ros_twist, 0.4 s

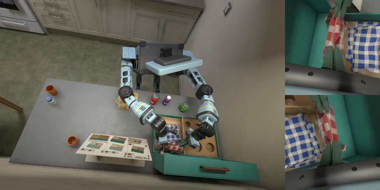R 751 -5 174, 44 42 -79, 89 -13 43, 3. L 763 92 174, 31 -53 -79, -89 13 -43, 3. Base. Camera 837 -299 1111, -42 15 -90, 6 99 13

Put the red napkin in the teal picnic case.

right_twist: {linear: {x: -0.013, y: 0.001, z: -0.039}, angular: {x: 0.00, y: 0.00, z: 0.00}}
right_gripper: {position: 0.000}
left_twist: {linear: {x: -0.012, y: 0.001, z: -0.041}, angular: {x: 0.00, y: 0.00, z: 0.00}}
left_gripper: {position: 0.000}
cmd_vel: {linear: {x: 0.000, y: 0.000}, angular: {z: 0.000}}
